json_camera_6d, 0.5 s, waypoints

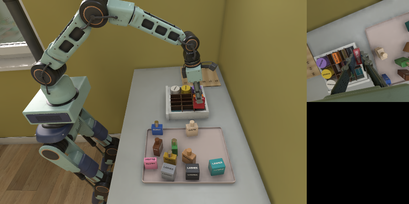R 213 -21 946, 27 75 61, -13 65 -75, 19. Base. Camera 1589, -10 -75 -65
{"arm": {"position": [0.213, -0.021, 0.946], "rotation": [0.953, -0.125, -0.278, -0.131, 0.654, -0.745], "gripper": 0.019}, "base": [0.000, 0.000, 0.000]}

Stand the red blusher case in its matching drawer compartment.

{"arm": {"position": [0.170, -0.089, 1.032], "rotation": [0.962, -0.176, -0.210, -0.045, 0.653, -0.756], "gripper": 0.016}, "base": [0.000, 0.000, 0.000]}
